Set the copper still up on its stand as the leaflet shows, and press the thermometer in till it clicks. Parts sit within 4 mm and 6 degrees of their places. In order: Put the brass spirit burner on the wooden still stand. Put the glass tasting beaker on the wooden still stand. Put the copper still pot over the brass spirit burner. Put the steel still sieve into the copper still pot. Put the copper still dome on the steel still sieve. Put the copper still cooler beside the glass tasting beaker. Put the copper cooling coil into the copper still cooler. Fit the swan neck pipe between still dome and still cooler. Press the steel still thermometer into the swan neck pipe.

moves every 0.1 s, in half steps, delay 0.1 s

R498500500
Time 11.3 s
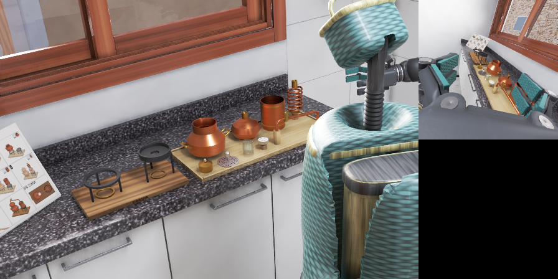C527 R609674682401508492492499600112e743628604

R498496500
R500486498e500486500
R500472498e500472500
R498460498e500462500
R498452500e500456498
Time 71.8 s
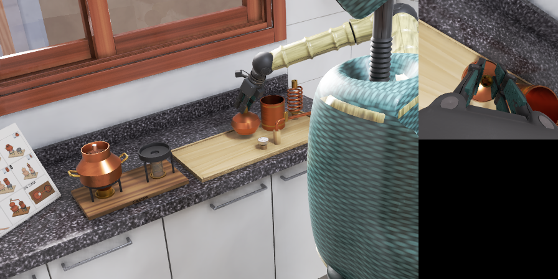C527 R514706729463585538571500570023e649624687

R464434473
R447428460
R433428453
R426434446e438464505
R421440443e431466504
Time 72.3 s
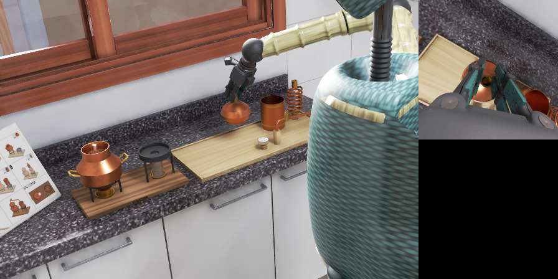C527 R501688720463585538572499570023e637614688

R420446441
R418448441
R416450440
R413454436498498500500
R416458438
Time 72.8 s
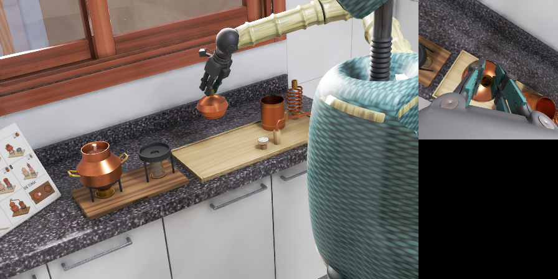C527 R478674704463585538571499570023e615603687

R416458438
R416458438e415474483
R415460436e414476481
R416462438e411474475
R416462438e412474471
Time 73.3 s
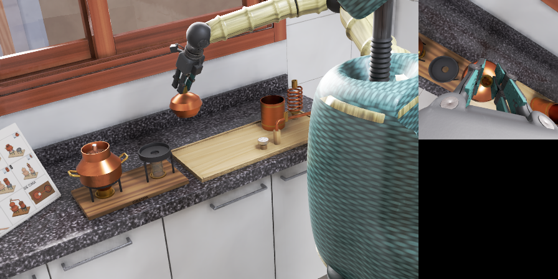C527 R455664687463585537571500570023e591595682

R415462436e412478467
R415464436e413480465
R413466436
R413468436
R416472438
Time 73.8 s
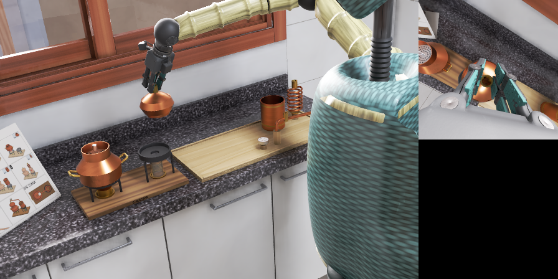C527 R431655670463585537571500570023e567590671

R413472436
R413476436
R413482434
R413490434
R411496435
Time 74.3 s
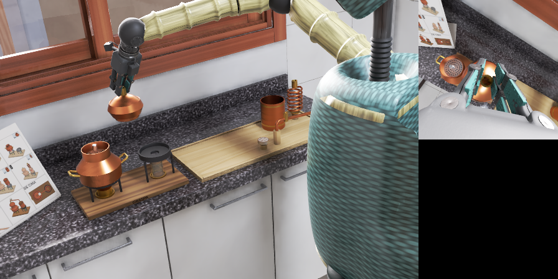C527 R407649652463585538571499570023e542589656

R418506439
R428518447
R442534457
R459546468
R476550482
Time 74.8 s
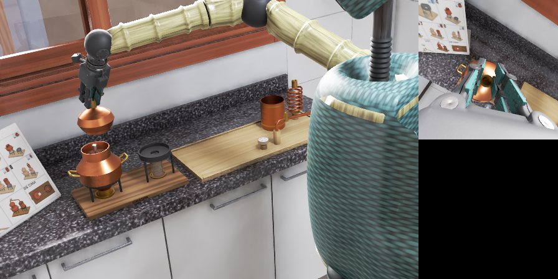C527 R387654638463585538571499570023e524596642

R490548492
R500542498
R502538500
R502530500
R500522500
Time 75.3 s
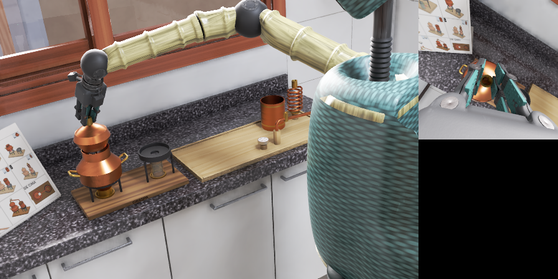C527 R385667636463585538571500570023e521601642

R500512500
R502504500
hold
hold
hold
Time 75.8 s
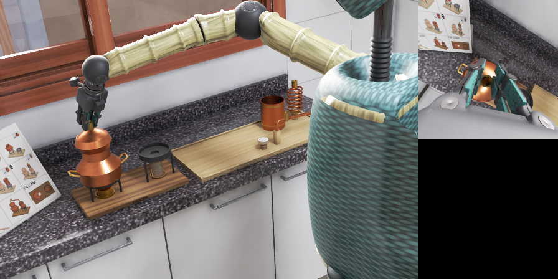C527 R385669636463585538571500570023e521601643

R502498502
R502496502
R502496502
Re501506504
R502498500
R502502500
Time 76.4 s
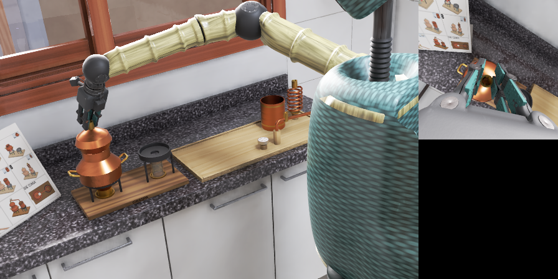C527 R385669637463585538571500570023e522602644

hold
hold
R500502500500500500515
hold
hold
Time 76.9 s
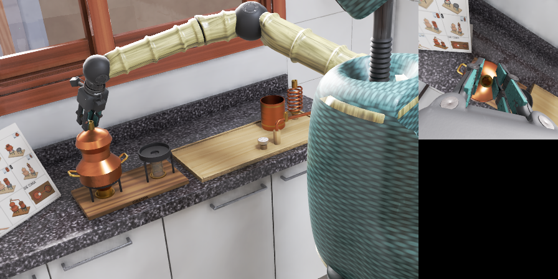C527 R385669637463585538571500570038e522602644

hold
R499500496
hold
hold
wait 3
R504500501
